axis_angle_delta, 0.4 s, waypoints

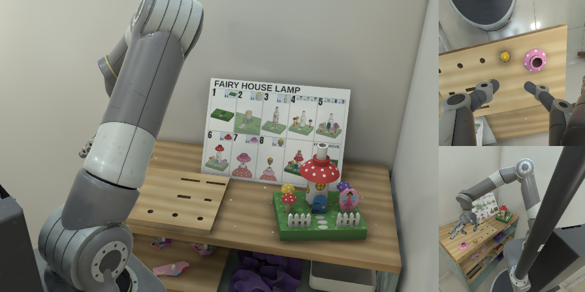R 368 400 129, -2 3 -100, -34 94 3, 47, tips 0 -36 176, 30 125 157, 0 34 178, -30 124 157. Camera -173 -591 828, 57 65 -50, 75 -66 0

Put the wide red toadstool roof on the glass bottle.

position: -5.3 5.6 -4.8; rotation: 0.80 0.08 0.59 0.8; gripper: 4.7; thumb: 0.0 0.0 0.0; index: 0.0 0.0 0.0; middle: 0.0 0.0 0.0; ring: 0.0 -0.1 0.0
